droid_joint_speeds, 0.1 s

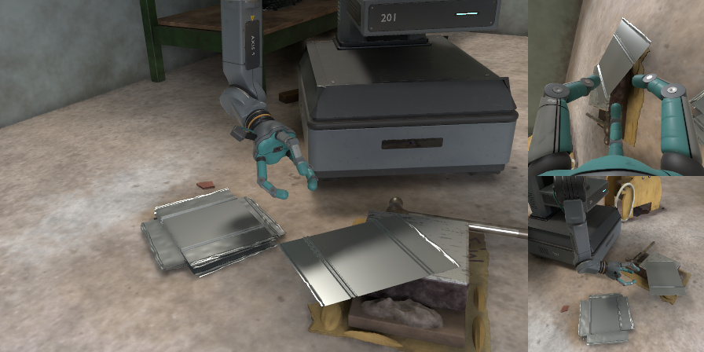R joints 58 90 87 71 79 -18, 503 -272 156, 82 43 -39, -35 -17 -92, 53, tips 0 -34 147, 30 18 147, -30 17 147. Torso joints 38. Camera 1373 -303 607, -89 -3 -45, -1 100 -5

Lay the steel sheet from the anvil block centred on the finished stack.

[0.02, 0.14, -0.15, -0.07, 0.15, -0.05, 0.62, 0.000, 0.000, 0.000, 0.000, 0.000, 0.000, 0.000, 0.000, 0.000, 0.000]
